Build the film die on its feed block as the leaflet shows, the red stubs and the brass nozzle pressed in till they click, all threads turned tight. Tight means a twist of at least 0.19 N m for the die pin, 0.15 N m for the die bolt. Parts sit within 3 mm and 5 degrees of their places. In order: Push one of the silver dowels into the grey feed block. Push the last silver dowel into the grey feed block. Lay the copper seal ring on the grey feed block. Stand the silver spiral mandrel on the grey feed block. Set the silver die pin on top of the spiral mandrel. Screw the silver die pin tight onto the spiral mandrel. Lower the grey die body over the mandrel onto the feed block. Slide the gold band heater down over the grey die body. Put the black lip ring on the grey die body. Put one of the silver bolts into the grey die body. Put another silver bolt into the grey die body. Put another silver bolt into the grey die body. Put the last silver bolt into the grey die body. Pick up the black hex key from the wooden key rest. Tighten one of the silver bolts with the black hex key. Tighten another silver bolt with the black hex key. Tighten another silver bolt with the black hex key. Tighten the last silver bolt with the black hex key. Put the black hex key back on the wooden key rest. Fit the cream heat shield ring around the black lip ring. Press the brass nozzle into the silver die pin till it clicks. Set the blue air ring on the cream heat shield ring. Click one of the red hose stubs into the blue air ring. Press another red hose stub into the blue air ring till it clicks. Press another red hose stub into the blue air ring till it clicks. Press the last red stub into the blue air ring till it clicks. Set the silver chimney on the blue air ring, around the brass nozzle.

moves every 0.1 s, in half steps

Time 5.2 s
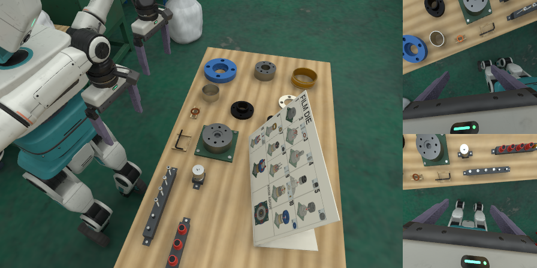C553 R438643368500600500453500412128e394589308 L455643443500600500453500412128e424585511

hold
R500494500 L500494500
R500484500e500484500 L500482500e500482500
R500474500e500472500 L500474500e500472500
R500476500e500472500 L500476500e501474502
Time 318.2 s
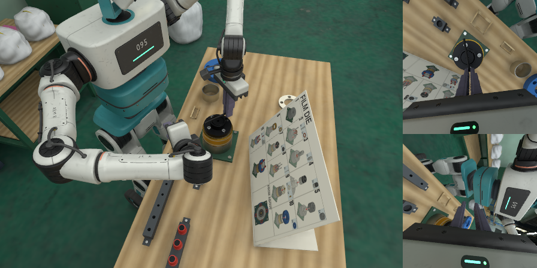C553 R470650369465550579479413546026e418615322 L518669400500600500452500588005e521573469

L500508500
L500506500
hold
hold
L499502498501550502500e508510502
L501502497501598502500
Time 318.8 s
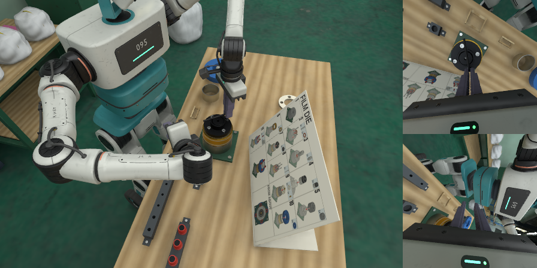C553 R470650369465550579479414546026e418615322 L519670400500600500475500597005e522574469

L500502496500616500500
L500500496498618501500
L498500497498618501500
L497500495499618503500e518526503
L497500495500618500500
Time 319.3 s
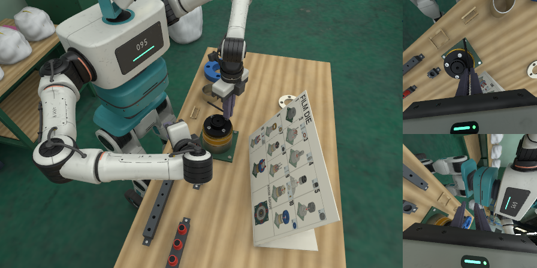C553 R470650369465550579479414546026e418615322 L518670399500600500575500566005e528582470

L495500496500618500500
L495500496498618501500
L495502499499618503500
L495500499499616503500e511522503
L495500499499616503500
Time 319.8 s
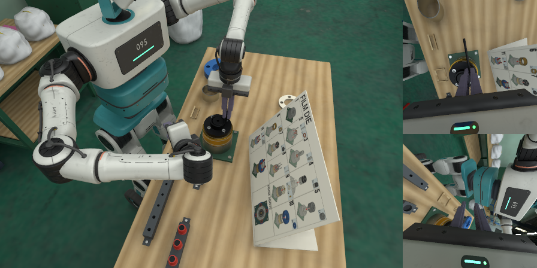C553 R470650369465550579479414546026e418615322 L518670399500600500596500474005e532589471

L494500501498618501500
L494500501498618501500
L494500501501618502500e507518500
L497500502501618502500
L497500502500618500500
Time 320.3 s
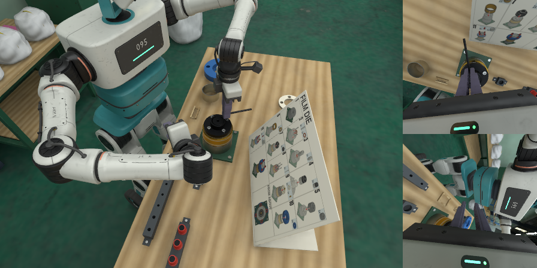C553 R470650369465550579479414546026e418615322 L517670399500600500509500400005e534594472

L498500504500616500500e507518503
L498500504501616502500
L499500503501618502500e506514506
L499500503501618502500
L499500503500618500500
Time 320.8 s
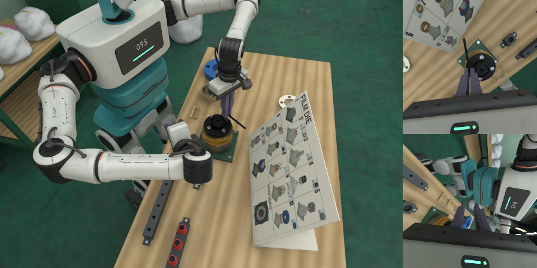C553 R470650369465550579479413546026e418615322 L517670400501600500415501447005e536599472

L501500502500618500500
L501500502501610502500e504512502
L500498500501564502500
L498494501500516500500
L498488501500496500500
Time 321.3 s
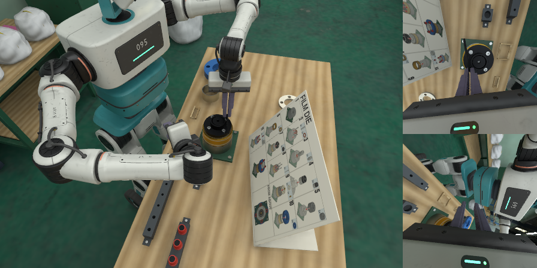C553 R470650369465550579479413546026e418615322 L518670400501600500400501505005e537601473

L498486501500484500500
L497492499500446500500
L496498498500406500500
L496502498500388500500e495482499
L496500498498384501500
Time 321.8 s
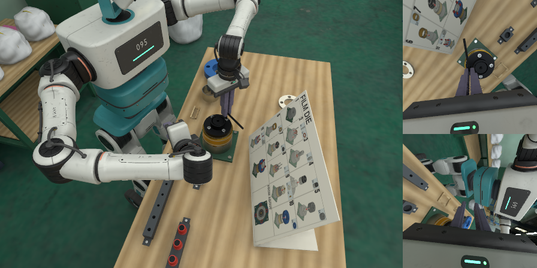C553 R470650369465550579479413546026e418615322 L517668400501600500415501447005e536598472

L498498497498384501500
L500500496500384500500e493482497
L500500496500384500500
L500500496500384500500
L501500497500384500500e492480498
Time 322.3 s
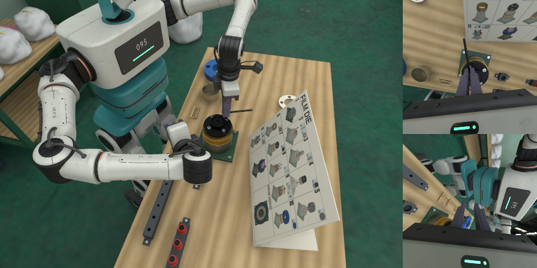C553 R470650369465550579479413546026e418615322 L516668399500600501519501402005e534594472

L502500496500384500500
L502498496498386501500
L503500498498386501500e491478501
L503500498500384500500
L503500498500384500500
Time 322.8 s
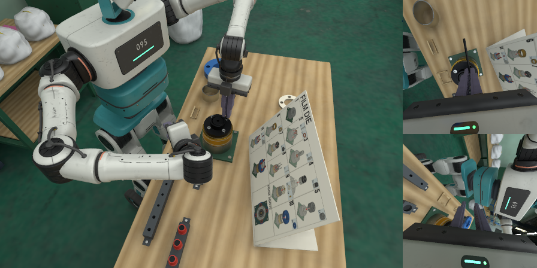C553 R470650369465550579479414546026e418615322 L517668398499600500592500460005e532588471

L503500501500384500500
L505500501500384500500e486472499
L504500502502384499500
L503498501502384499500
L504498502500384500500
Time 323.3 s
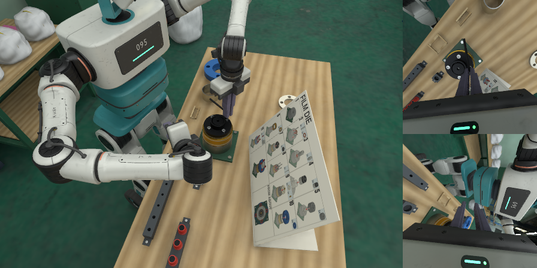C553 R470650369465550579479413546026e418615322 L518668399500600500570500571005e528581471

L503500505500384500500
L500500504500384500500e479468496
L499500503500386500500
L498500504500386500500
L499500505502392499500
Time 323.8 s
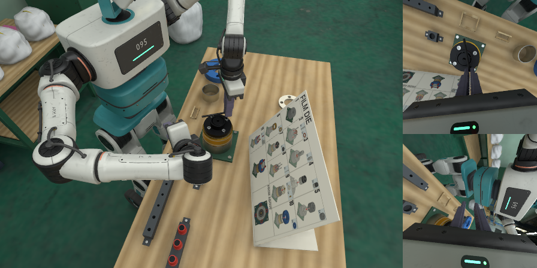C553 R470650369465550579479413546026e418615322 L518668400500600500471500596005e523574470

L499500503502432499500
L500502500500476500500
L500506500
L501508502
L500508500
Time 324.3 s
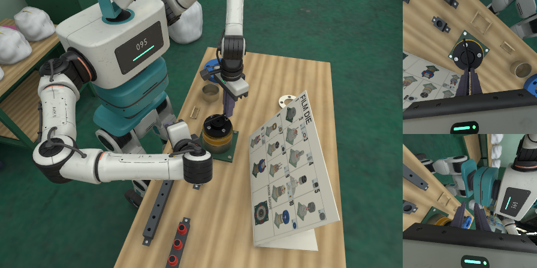C553 R470650369465550579479413546026e418615322 L518669400500600500452500588005e521572469

L500508500
L500506500
hold
hold
L500502500500500500511
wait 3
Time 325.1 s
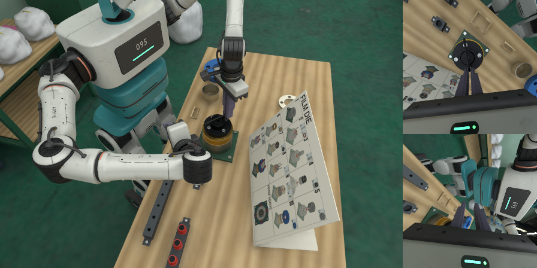C553 R470650369465550579479414546026e418615322 L518670400500600500452500588016e521572469

hold
hold
hold
hold
L496480498
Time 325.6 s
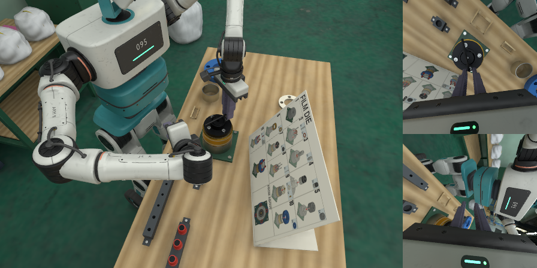C553 R470650369465550579479413546026e418615322 L518670400500600500452500588016e521572469

L493462497500500500518
L493470497
L497490499
hold
hold
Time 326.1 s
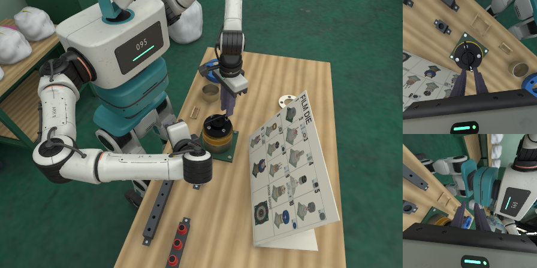C553 R470650369465550579479413546026e418615322 L517665399500600500452500588033e520570470

hold
hold
hold
hold
hold
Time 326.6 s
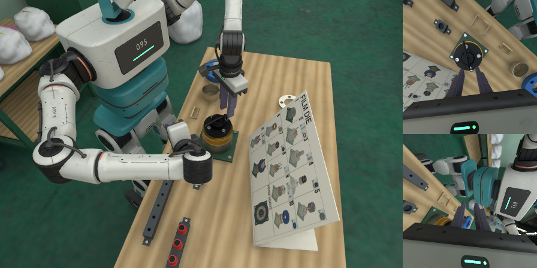C553 R470650369465550579479413546026e418615322 L517665400500600500452500588034e520570470

hold
hold
hold
L500510500502498496484
L499520498505494492500
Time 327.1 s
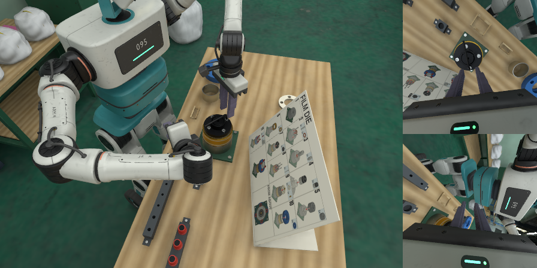C553 R470650369465550579479414546026e418615322 L517665400501600500452500588034e519570469

L497526499507494491500
L499524498504494491500
L499514498
hold
hold
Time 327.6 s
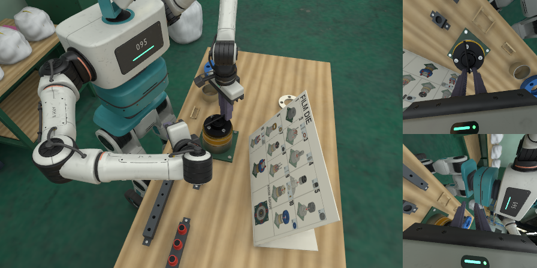C553 R470650369465550579479414546026e418615322 L517670399507600504448500585018e517570464

L500500500500500500482
hold
hold
hold
hold
L501500502495500508500
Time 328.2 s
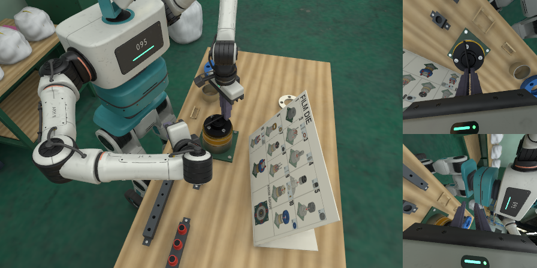C553 R470650369465550579479413546026e418615322 L517670399507600504448500585005e517570464

L504500502492500514500
L503500501496500512500
hold
hold
L500500500499550498505
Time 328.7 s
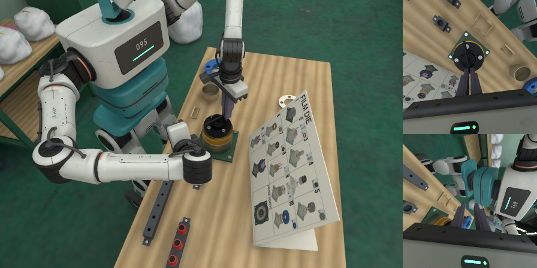C553 R469650369465550579479413546026e418615322 L517670399500600501452499588005e521572468

L500502500500598500500
L500502500498616501500
L500502500498618501500
L499502498498618501500
L499502498500618500500
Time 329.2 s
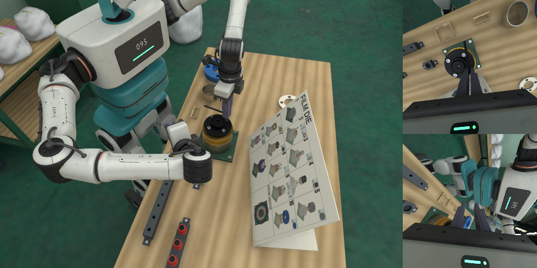C553 R470650369465550579479414546026e418615322 L517670400501600500546500589006e527580470

L499502498501618502500
L499502498499618503500
L499502498499616503500e513524506
L498502497498618501500
L498502497498618501500
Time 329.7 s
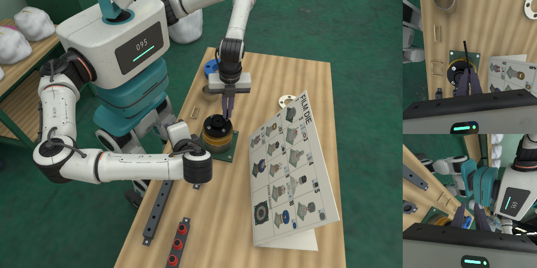C553 R470650369465550579479414546026e418615322 L518670400501600500599499488006e531587472

L498502497499618503500
L496502498499618503500e510522501
L496502498498618501500
L496502498498618501500
L496502498501618502500
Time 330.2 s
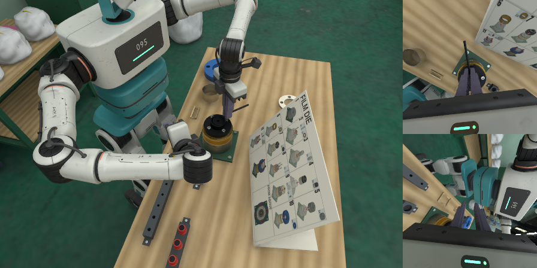C553 R470650369465550579479414546026e418615322 L518670400501600500534499406006e534594472

L495502499501618502500e504514500
L495502499501618502500
L496502500501618502500
L496502500501614502500
L496500500501592502500
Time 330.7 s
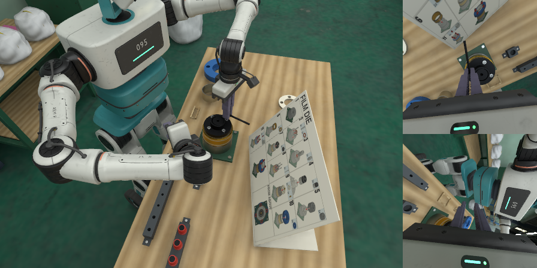C553 R470650369465550579479413546026e418615322 L518670399501600500434500425006e536599472

L496500500501570502500
L496500500501560502500e501502502
L497500502500556500500
L497500502500556500500
L497500502502554499500
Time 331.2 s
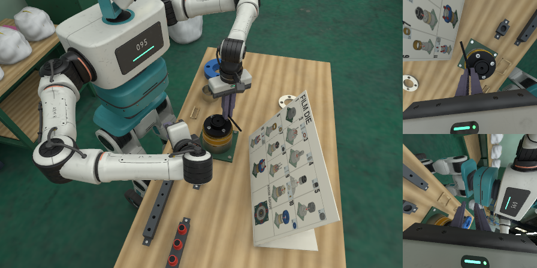C553 R470650369465550579479413546026e418615322 L518670399500600499405500469007e536601473

L497500502502536499505
hold
hold
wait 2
L497500502502504499505
hold
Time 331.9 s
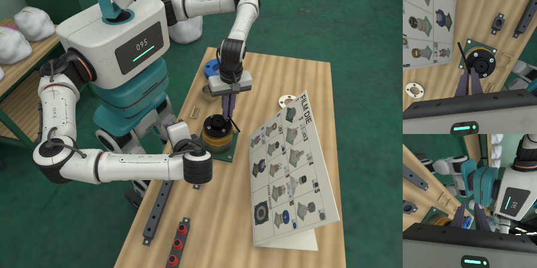C553 R470650369465550579479413546026e418615322 L518670399500600500402500479008e536601472

hold
L496500500501484502490
L496500500501468502500
L496496500500472500500
L497492502502484499500
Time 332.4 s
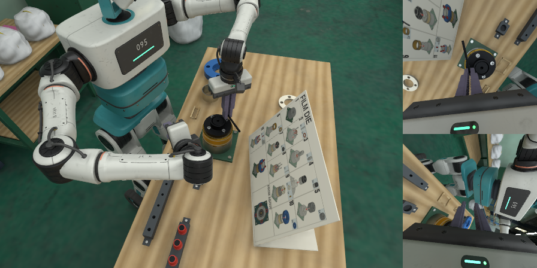C553 R470650369465550579479413546026e418615322 L518670399500600500407500463006e536601472

L498490501500488500500
L498488501500486500500
L498492501500486500500
L500498500500486500500
L500500500500486500500
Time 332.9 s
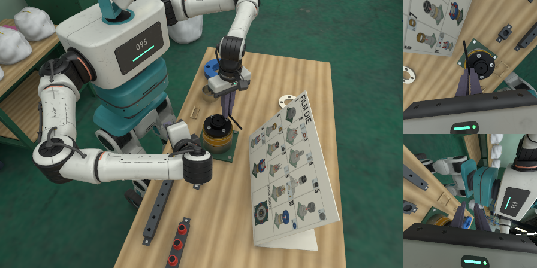C553 R470650369465550579479414546026e418615322 L517669399500600500412500453005e536600472

L500500500500488500500
L500500500500492500500
hold
hold
L500478500
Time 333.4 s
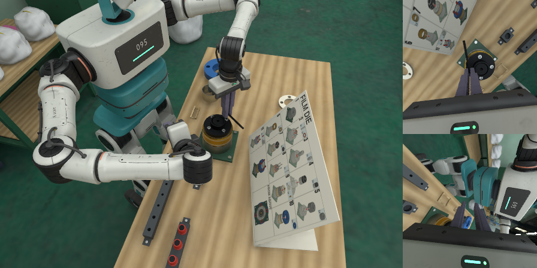C553 R470650369465550579479413546026e418615322 L517669399500600500415500447005e536600472

L497456499e494476501
L489452497499494503500e491470501
L480462493498486504500
L472476491495476508500
L466486490493470509500
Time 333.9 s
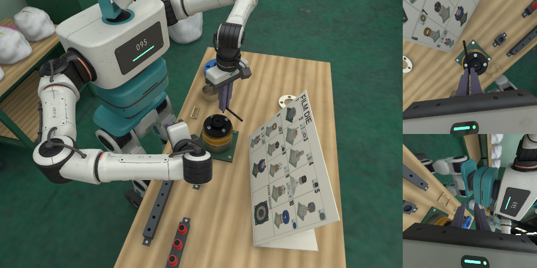C553 R470650369465550579479413546026e418615322 L513659398497600498421496438005e534594472

L463492489492466510500
L461494489490466511500
L460494487489466509500
L461494486491466508500
L461494486491468508500
